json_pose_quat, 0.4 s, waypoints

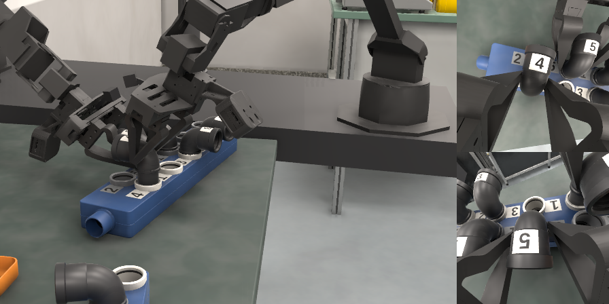R 468 105 47, 4 77 -63, 100 -5 0, 43. L 542 136 82, -7 -41 -91, -98 21 -2, 30. Camera 1301 391 377, -92 -18 -34, -20 98 2
{"right": {"position": [0.468, 0.105, 0.047], "rotation": [0.297, -0.656, -0.620, -0.311], "gripper": 0.043}, "left": {"position": [0.542, 0.136, 0.082], "rotation": [0.162, 0.611, -0.762, 0.142], "gripper": 0.030}}

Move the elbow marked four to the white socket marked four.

{"right": {"rotation": [0.297, -0.656, -0.621, -0.311]}, "left": {"position": [0.542, 0.136, 0.074], "rotation": [0.165, 0.614, -0.758, 0.146], "gripper": 0.020}}
